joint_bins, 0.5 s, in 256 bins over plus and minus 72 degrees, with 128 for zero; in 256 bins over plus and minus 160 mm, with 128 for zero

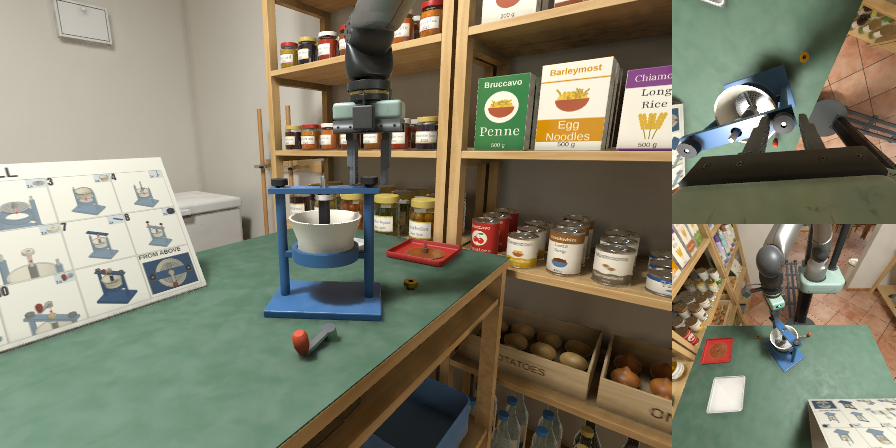R joints 32 31 3 85 -1 64 -142, 529 -285 231, 0 0 -100, -92 -39 0, 42. Torso joints 578. Base. Camera 166 212 292, 65 -73 -22, -75 -66 -2

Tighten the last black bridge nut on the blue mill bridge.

129 128 130 128 127 128 117 4 128 128 128 128
